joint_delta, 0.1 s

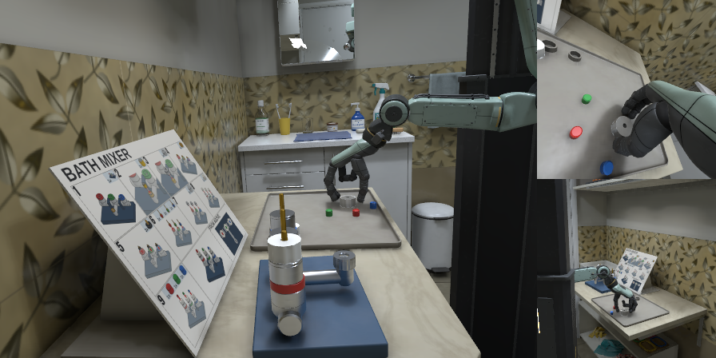R joints 71 -21 115 -9 -59 16, 187 -341 34, 0 0 -100, 9 -100 0, 54, tips 19 20 149, 31 92 150, 8 93 150, -13 49 79. Torso joints 753. Base. Camera 1104 140 337, -75 -62 -23, -63 78 -7

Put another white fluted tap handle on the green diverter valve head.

R500500490498512503501t499501500i500500500m500500500r500500500 B500500500
